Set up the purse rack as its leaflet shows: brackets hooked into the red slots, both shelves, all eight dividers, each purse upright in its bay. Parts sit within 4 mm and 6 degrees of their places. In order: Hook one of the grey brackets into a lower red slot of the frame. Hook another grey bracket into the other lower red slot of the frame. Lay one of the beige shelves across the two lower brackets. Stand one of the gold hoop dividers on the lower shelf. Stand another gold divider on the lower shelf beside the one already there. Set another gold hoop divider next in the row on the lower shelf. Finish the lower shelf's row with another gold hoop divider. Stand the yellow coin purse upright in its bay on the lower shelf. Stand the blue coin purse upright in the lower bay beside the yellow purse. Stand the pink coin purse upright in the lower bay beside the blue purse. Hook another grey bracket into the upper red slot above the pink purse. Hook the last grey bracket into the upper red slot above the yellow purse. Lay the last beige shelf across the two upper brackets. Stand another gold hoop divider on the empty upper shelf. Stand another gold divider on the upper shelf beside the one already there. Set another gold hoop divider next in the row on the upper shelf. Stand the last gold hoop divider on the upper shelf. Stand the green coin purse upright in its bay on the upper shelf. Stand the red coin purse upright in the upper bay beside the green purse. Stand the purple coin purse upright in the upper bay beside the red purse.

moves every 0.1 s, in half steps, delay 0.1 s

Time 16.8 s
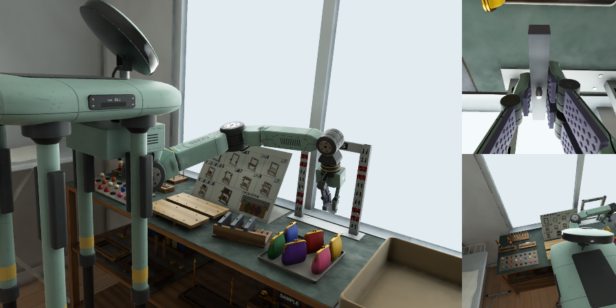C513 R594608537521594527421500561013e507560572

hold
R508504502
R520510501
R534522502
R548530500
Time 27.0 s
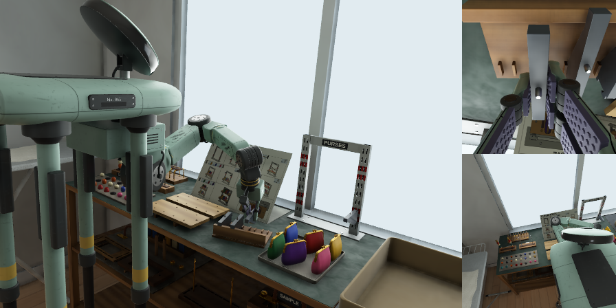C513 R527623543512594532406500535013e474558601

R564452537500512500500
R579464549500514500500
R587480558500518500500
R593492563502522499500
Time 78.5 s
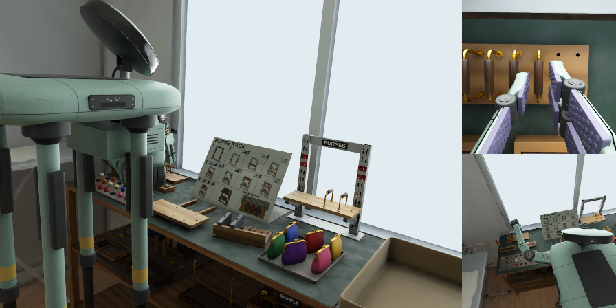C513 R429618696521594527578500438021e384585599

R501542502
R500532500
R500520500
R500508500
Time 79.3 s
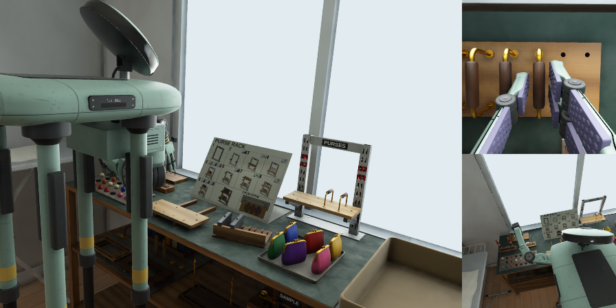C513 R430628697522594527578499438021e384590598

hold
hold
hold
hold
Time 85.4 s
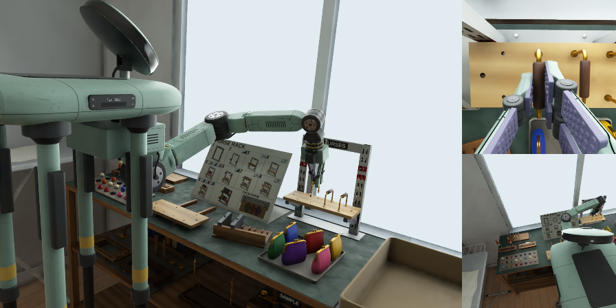C513 R587596565522594526578499438010e492553586

R502524503501500497500
R501522502
R500520500
R500518500
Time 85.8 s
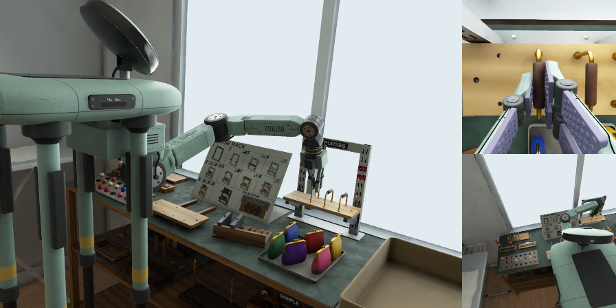C513 R587600566523593527578498438010e492555588

R500514500
R500508500
R500504500
hold
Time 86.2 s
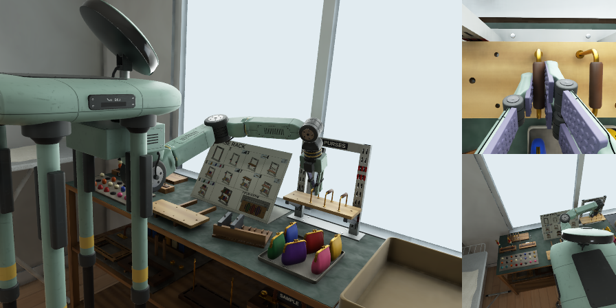C513 R587603566524593527578498438010e492556588

hold
R500504500500500500511
hold
hold
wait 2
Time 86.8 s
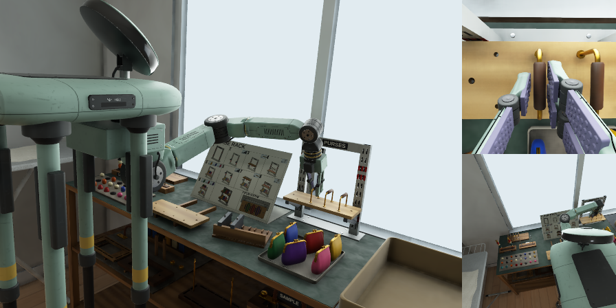C513 R587604566524593527578498438021e492556588

hold
hold
hold
hold
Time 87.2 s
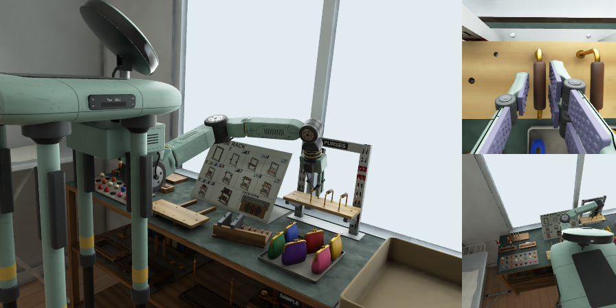C513 R587604566524593527578498438021e492556588

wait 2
R500494500
R500484500
R499468498
R494456499
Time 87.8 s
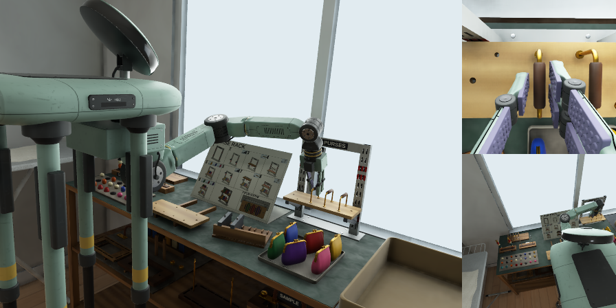C513 R587602566524593527578498438021e492556588

R479446504
R462442511
R438448526e450480530
R422462538
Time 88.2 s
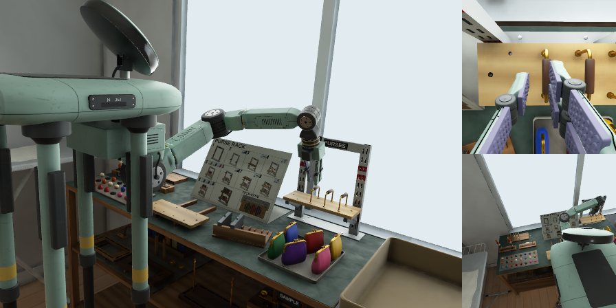C513 R583591566524593527578498438021e488550589

R414478551499500503500
R407488555
R403494560
R402496561
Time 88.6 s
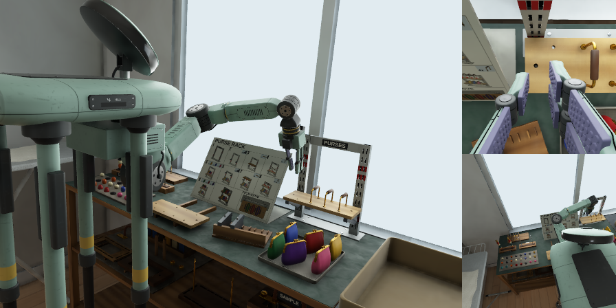C513 R567585574523593527578498437021e471548598

R406500561
R406502561e402520533
R407502563
R407504563
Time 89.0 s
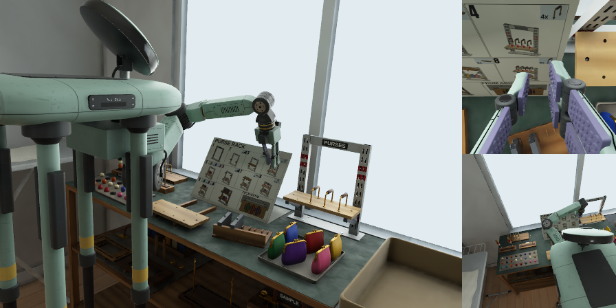C513 R544584589524593527578498437021e449550606

R408506564
R406506565
R409506566
R409508566e408536498
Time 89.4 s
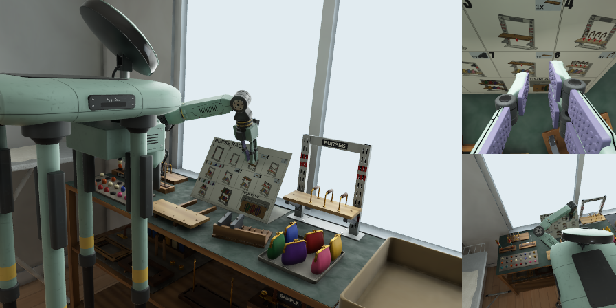C513 R524585602523593527578498437021e427555609

R409510566e412540493
R410510568e408520479
R412510566e407502467
R410510568
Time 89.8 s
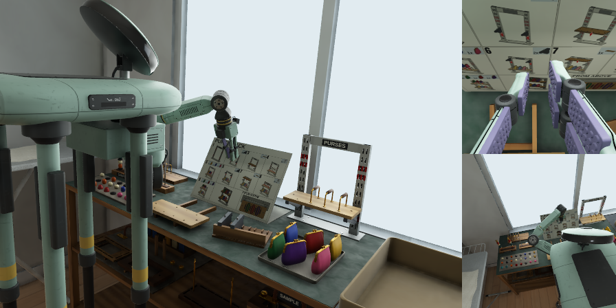C513 R504587616523594527578498437021e406562607

R414512565499500503500
R412514571
R415514572
R417514570
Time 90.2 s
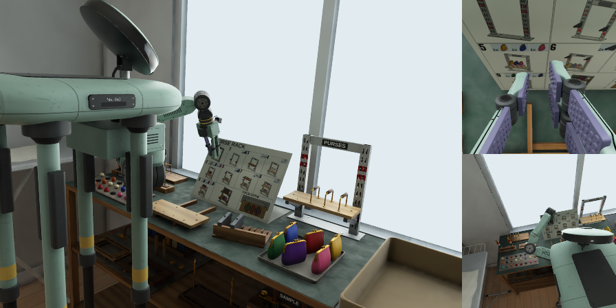C513 R485590630522594526578499437021e389567600

R418516572
R418520572
R417520575
R420520575
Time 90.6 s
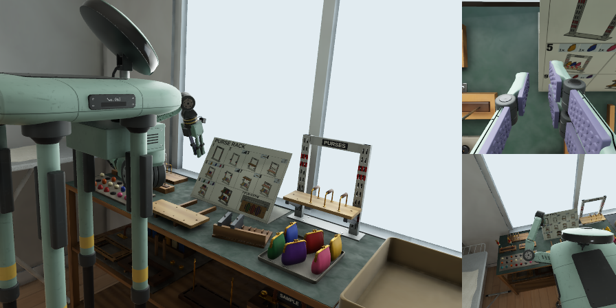C513 R469593644522594526578499437021e379574594

R423522576
R424524578
R425526579
R430526579e503520505
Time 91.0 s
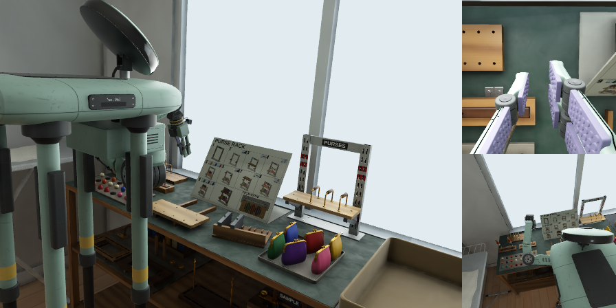C513 R450598662522594526578499437021e375578591

R432530582
R439532582
R441534586
R445538588
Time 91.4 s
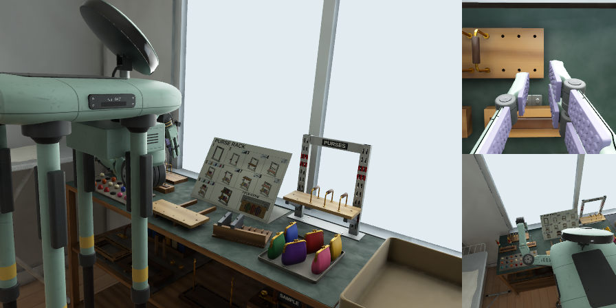C513 R435604679522594526578499437021e376582593

R455536581
R465530568
R478522547504498502500
R489514531
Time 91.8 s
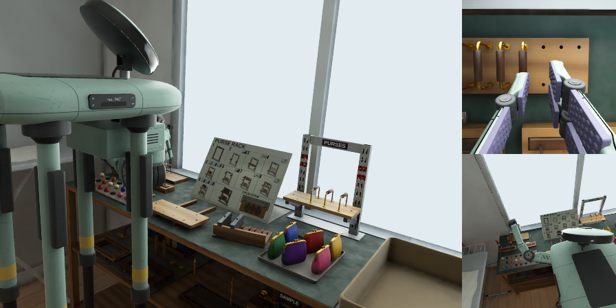C513 R425611695522594525578498437021e384582599

R498506516
R502500506
R501498502500500500500
hold
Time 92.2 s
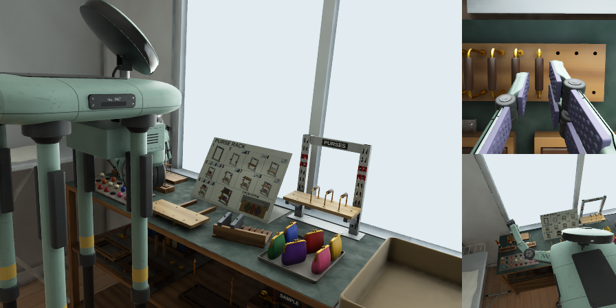C513 R422614700521594527578500438021e386582600

R502500499
hold
R501508502
R503518505
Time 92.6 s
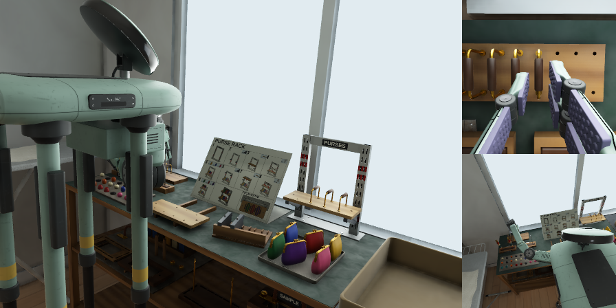C513 R422614700521594527578500438021e386582600

R506534506
R506544506
R505546504
R503542501
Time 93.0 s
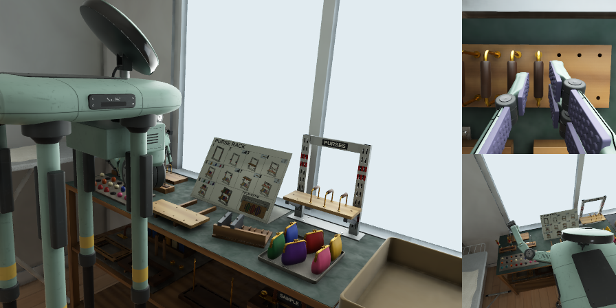C513 R423621701521594527578500438021e387585601

R499532498
R498518501
R500508500
R502504499
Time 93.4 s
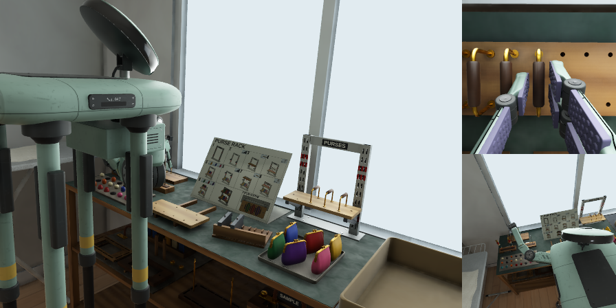C513 R423627702521594527578500438021e386589600

R502500499500500500479
R500500500
hold
hold
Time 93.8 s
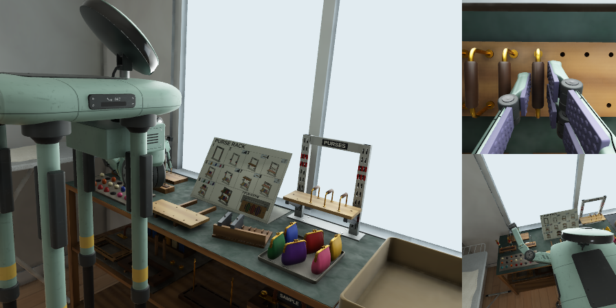C513 R424628702521594527578500438017e386589600

hold
hold
hold
hold
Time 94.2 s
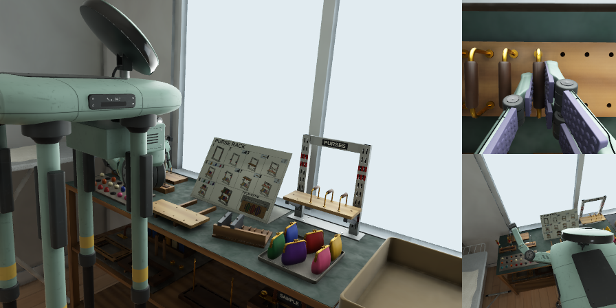C513 R423628702521594527578500438010e386589600

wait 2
R500498500
R500494500
R500486500
R500478500
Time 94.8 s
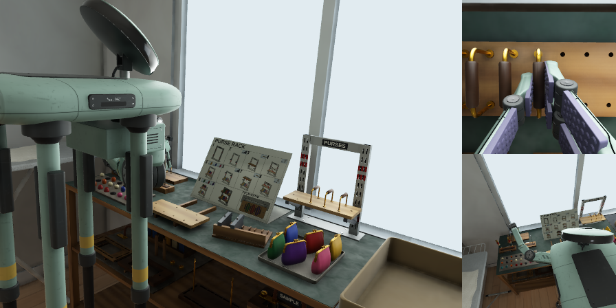C513 R423628702521594527578500438010e386589600

R502466499
R502452496
R506436491
R511428484
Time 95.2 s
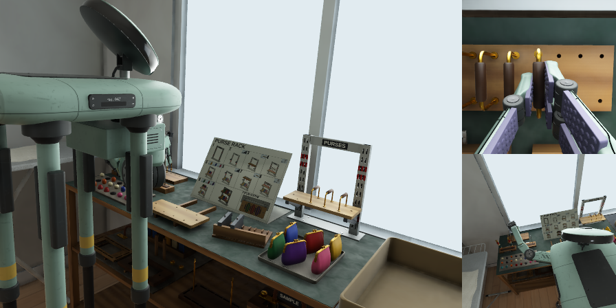C513 R424620701521594527578500438010e387585600

R516420473
R518420462
R522418450
R524424442e483474485
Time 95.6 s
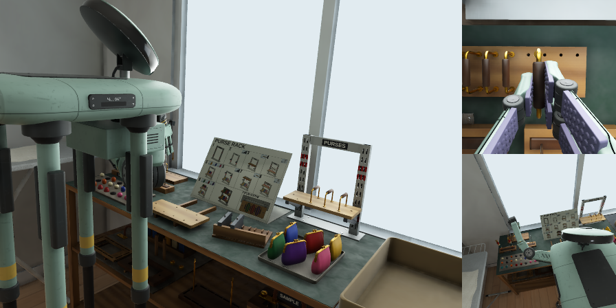C513 R427604696521594527578500438010e385577599

R524428434
R524436434
R522444438
R520456446
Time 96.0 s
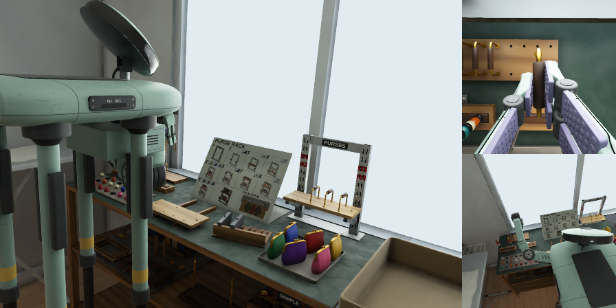C513 R432588682521594527578501438010e381571595

R512472464
R508482478
R502494489
hold
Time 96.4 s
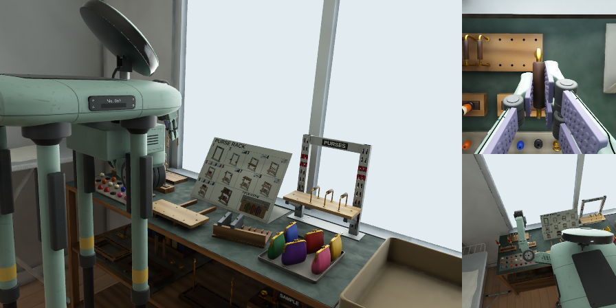C513 R435581674521594527578500438010e378568592

hold
hold
B499499500
B497495498
B495490496
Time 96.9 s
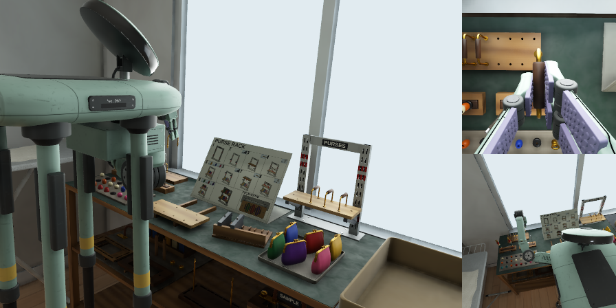C513 R435581673521594527578500438010e378568592

R502498499 B493484493
B490480491
B487475489
B485471488
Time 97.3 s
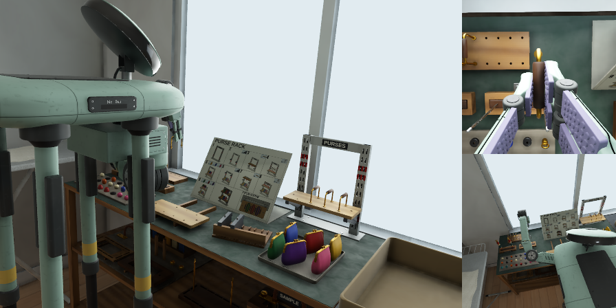C513 R442581667522594526577500436010e383568586

B484467486
B482464484
B481461483
B480460483
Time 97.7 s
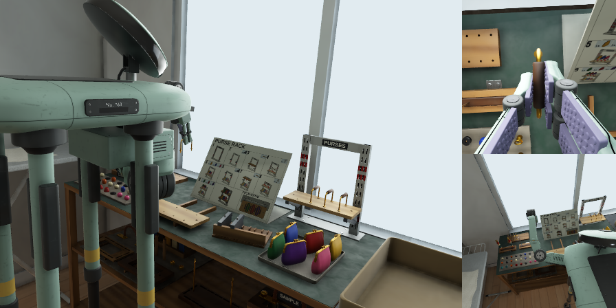C513 R456581651523594525574500433010e394568573

B479459482
B479457481
B478456481
B479458482
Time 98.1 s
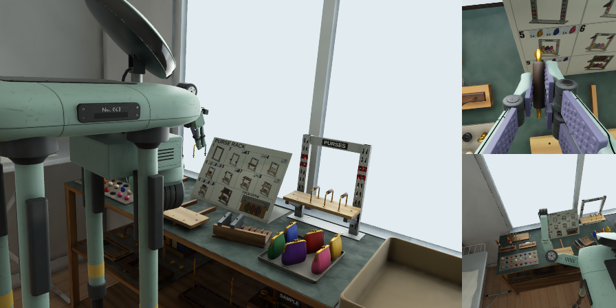C513 R472581632524594524571500430010e408568555

B480460483
B480461483
B481463484
B483465485
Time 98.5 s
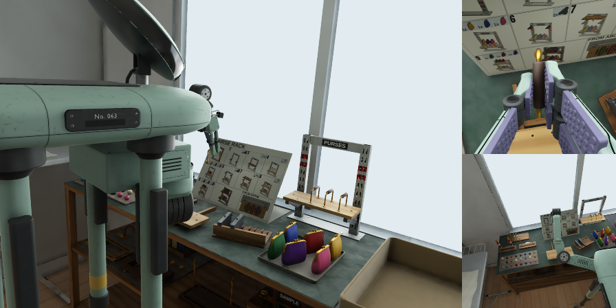C513 R488581610525594523567500426010e420568537

B486470487
B487475489
B489479491
B491483492
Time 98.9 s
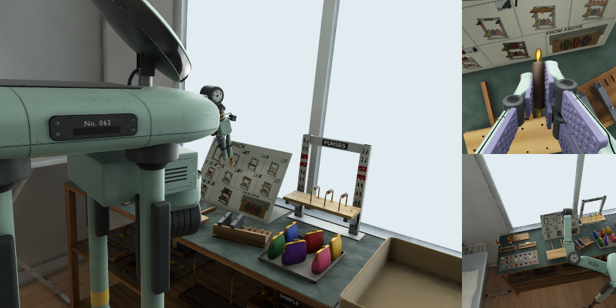C513 R502581590526594522564500423010e429568522

B495488495
B497493497
hold
hold
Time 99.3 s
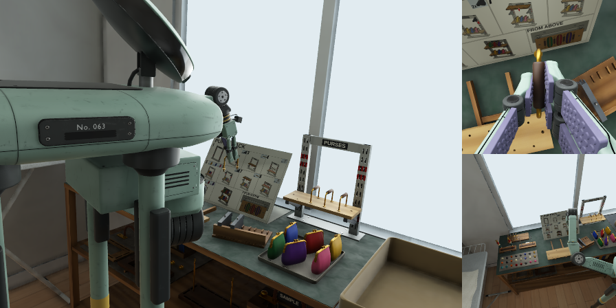C513 R506581583527594521562500422010e432568516

hold
hold
hold
hold
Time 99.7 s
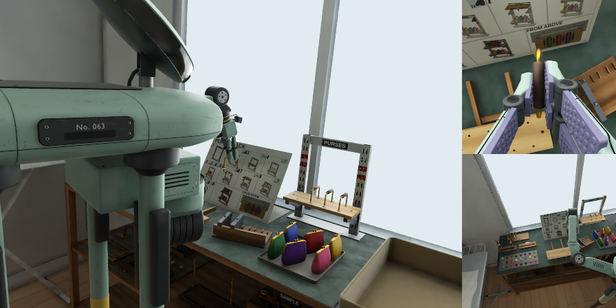C513 R506581583527594521562500422010e432568516

R510500493
R523500488500498500500
R545500478500494500500
R566502469500492500500
R585506466500492500500
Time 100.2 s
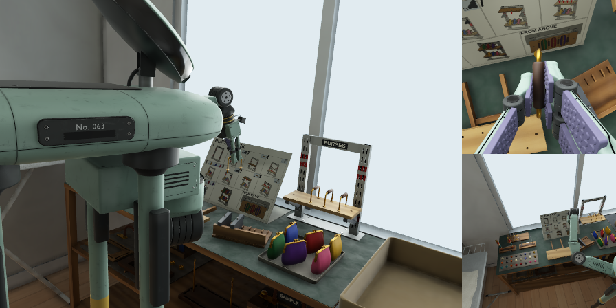C513 R511581580527594522564500423010e434568517

R599508465500490500500
R605512470500490500500
R609516477500490500500
R607520485500490500500
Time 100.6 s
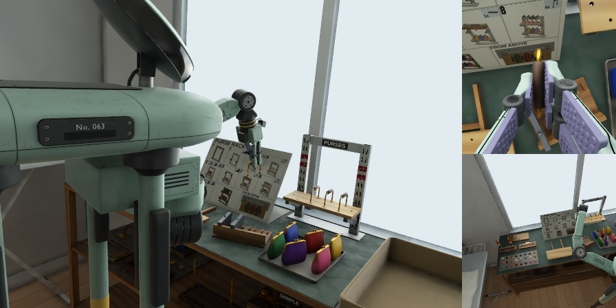C513 R531583573524594524569500428010e445565521

R606522491502490499500
R607526495501490497500
R602528503501490497500
R594528506502492499500
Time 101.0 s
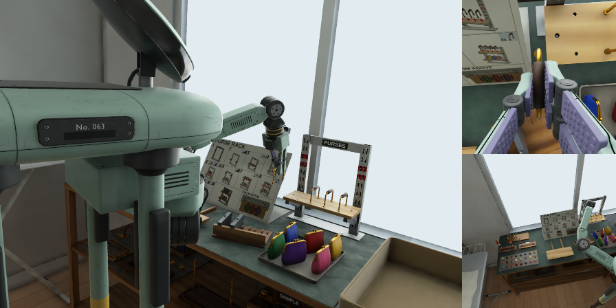C513 R555588571522594525575500433010e463563524

R578524507502492499500
R555516507502494499500
R532510505
R514506503
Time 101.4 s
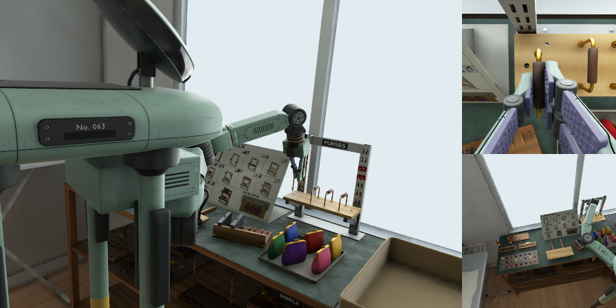C513 R572593573521594527578500438010e479564525

hold
hold
R500498500500498500500
hold
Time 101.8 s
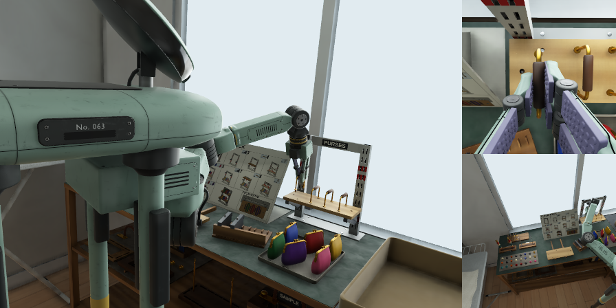C513 R574594573521594527578500438010e481564524

R500500500
hold
hold
R504506502
R508512505499502498500
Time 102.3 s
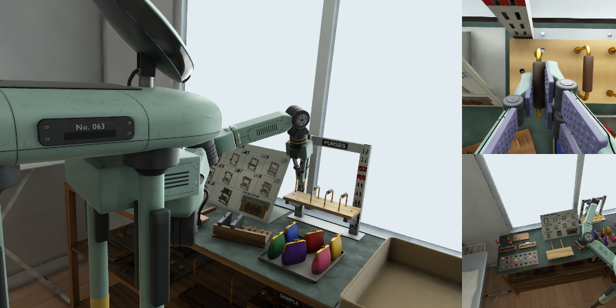C513 R574594573521594527579500439010e481564524

R510520505498502497500
R510526505
R508526502501500497500
R503522501
